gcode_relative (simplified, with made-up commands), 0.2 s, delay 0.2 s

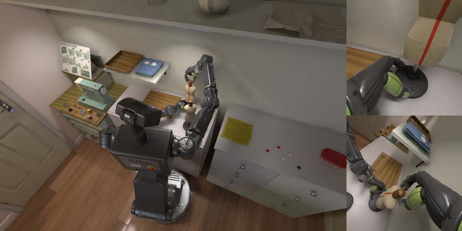R 632 -175 320, -1 0 -100, 35 94 0, 30, tips 15 25 124, 24 70 126, 6 69 125, -10 40 66, -22 39 59. L 618 -148 27, 25 -69 -67, -96 -26 -9, 66, tips 16 -6 124, 24 -87 125, 6 -88 125, -10 -40 66, -21 -39 60. Base. Camera -318 -268 1147, 58 16 -80, 17 -98 -7

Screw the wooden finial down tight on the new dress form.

T1 G91 G1 X-0.6 Y0.3 Z-0.8 A0.1 B0.0 C-1.9 S20.0
T1 M100 (thumb) 0.2 5.4 0.0
T1 M100 (index) 0.0 -6.1 0.0
T1 M100 (middle) 0.0 -4.9 0.0
T2 G91 G1 X0.0 Y0.0 Z0.0 A0.0 B0.0 C0.0 S50.7
